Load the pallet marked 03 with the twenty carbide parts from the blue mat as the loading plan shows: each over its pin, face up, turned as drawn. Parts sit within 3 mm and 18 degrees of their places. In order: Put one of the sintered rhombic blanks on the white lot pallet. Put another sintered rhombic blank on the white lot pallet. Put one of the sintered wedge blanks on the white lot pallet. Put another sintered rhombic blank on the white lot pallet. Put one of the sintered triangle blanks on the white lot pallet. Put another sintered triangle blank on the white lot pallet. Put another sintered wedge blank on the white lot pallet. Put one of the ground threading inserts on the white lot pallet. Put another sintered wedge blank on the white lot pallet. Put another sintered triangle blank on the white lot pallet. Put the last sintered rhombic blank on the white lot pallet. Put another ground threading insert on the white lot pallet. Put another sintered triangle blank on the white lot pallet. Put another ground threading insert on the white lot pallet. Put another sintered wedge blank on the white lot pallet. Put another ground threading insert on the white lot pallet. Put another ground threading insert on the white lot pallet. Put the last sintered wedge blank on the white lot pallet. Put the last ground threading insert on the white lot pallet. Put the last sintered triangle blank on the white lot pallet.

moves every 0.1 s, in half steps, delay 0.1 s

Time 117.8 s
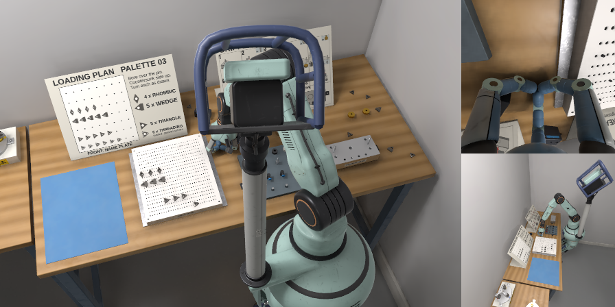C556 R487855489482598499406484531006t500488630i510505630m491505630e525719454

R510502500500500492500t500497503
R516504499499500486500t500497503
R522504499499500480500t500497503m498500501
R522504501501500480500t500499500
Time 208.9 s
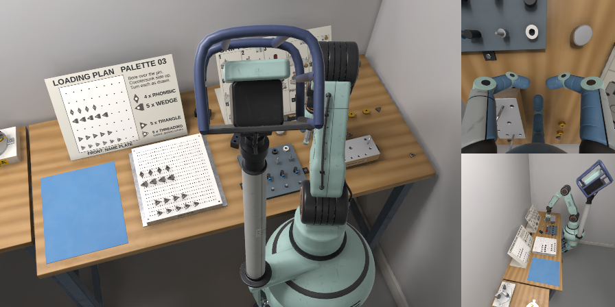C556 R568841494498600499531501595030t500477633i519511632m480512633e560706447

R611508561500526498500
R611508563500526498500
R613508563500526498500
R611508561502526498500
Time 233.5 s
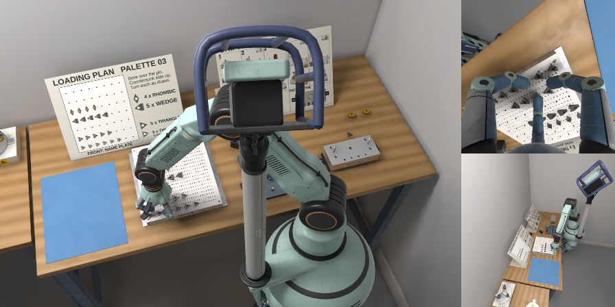C556 R448842426499600499429500570032t500476632i520511632m479512633e504713420

R616490555500492498500
R618492556500492498500
R618494556502492498500
R618494556502490498500
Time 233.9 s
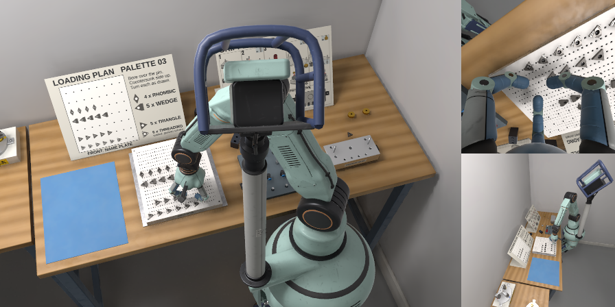C556 R471840437499600499425500567032t500476632i520511632m479512633e516707424

R616492555500490498500
R617492558500492498500
R619494558502492498500
R617494558502492498500
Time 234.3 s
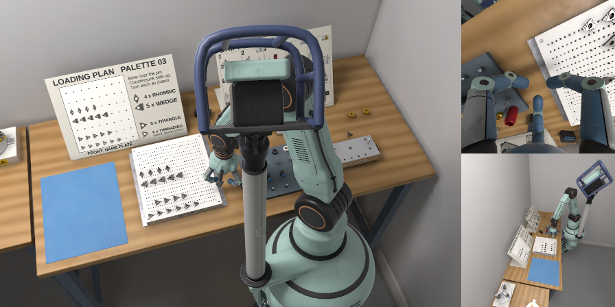C556 R496839450498600499421499561032t500476632i520511632m479512633e531701427

R617492558502492496500
R619492560502492496500
R619492558500492496500
R619492558500492496500
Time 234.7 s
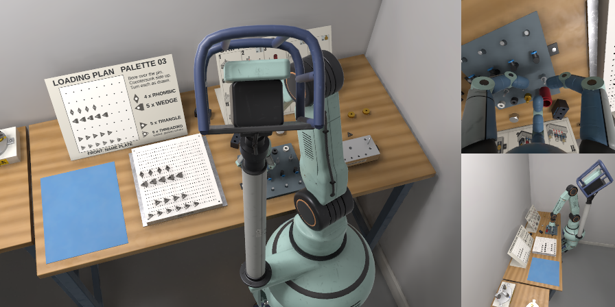C556 R522837462498600499417499556032t500476632i520511632m479512633e544698428

R619494558502490496500
R619494558502490496500
R619492558500492496500
R621492558500492498500
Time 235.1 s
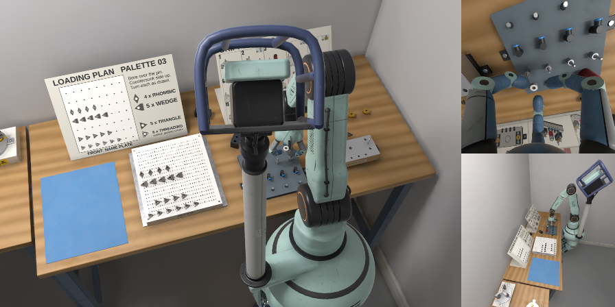C556 R547836474499600499414499550032t500476632i520511632m479512633e552698431

R619494558500492498500
R621494558502492496500
R621494558502492496500
R621496558500492496500
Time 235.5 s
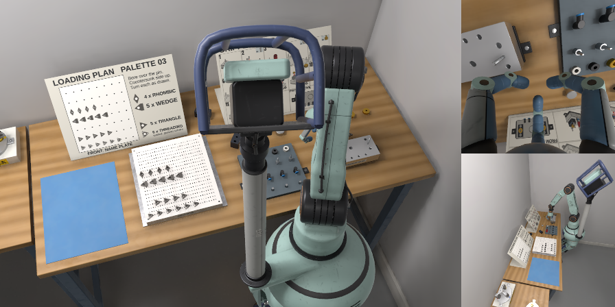C556 R573834487498600499411499545032t500476632i520511632m479512633e560701437

R620502556500492496500
R614518553500492498500
R608542551500492498500
R580560540500494498500
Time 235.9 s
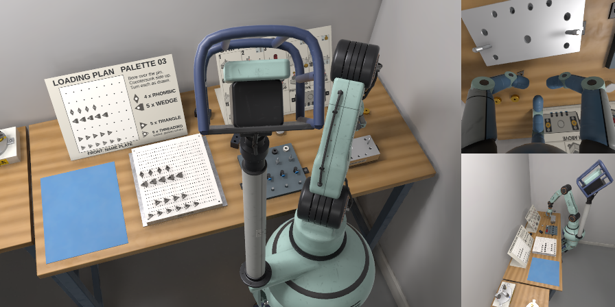C556 R598836499499600499408499539032t500476632i520511632m479512633e571707447

R539566520
R512554507
R502534502
R500518502
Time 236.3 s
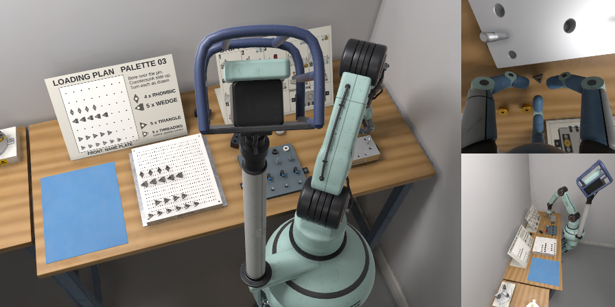C556 R606849503499600499407500538032t500476632i520511632m479512633e580717459

R500510500
hold
R500502500
hold
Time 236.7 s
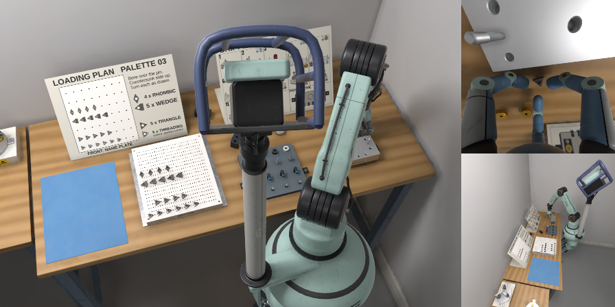C556 R606850503499600499407500538032t500476632i520511632m479512633e580718459

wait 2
R496514504
R494528506
R496530504
R500522502
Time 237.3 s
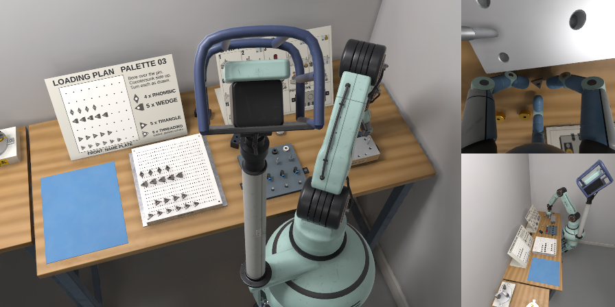C556 R605854504499600499407500538032t500476632i520511632m479512633e581721462

R500510500
hold
Rt500500501
Ri501501501
Rt500505501i496498501m504498501
R500504498t500505500
